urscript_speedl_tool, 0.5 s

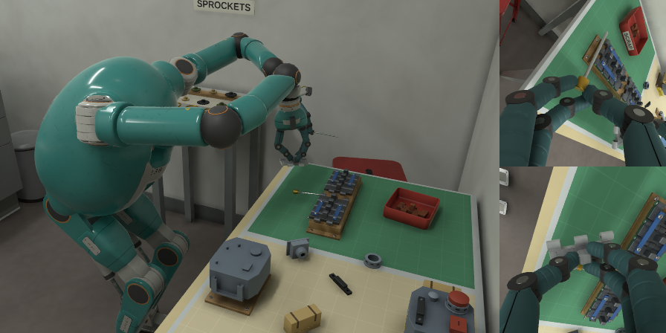R 141 566 1194, 15 99 2, 98 -15 9, 4, tips 0 -11 145, 12 12 147, -12 8 146. L 201 553 1357, 49 71 -51, 16 -65 -75, 0, tips 0 8 145, 12 -13 146, -12 2 144. Base. Camera 675, 1 45 89, 100 -2 0

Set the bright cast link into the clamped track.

speedl(in_tool([-0.120, 0.129, 0.040, -0.02, -0.10, 0.58]), a=5) # right
rq_move(255) # right
set_thumb([0.000, 0.000, 0.000]) # right
set_index([0.000, -0.003, -0.001]) # right
set_middle([0.000, 0.000, 0.000]) # right
speedl(in_tool([0.000, 0.000, 0.000, 0.00, 0.00, 0.00]), a=5) # left
rq_move(255) # left
set_thumb([0.000, 0.000, 0.000]) # left
set_index([0.000, 0.000, 0.000]) # left
set_middle([0.000, 0.000, 0.000]) # left
set_base([0.000, 0.000, 0.000])
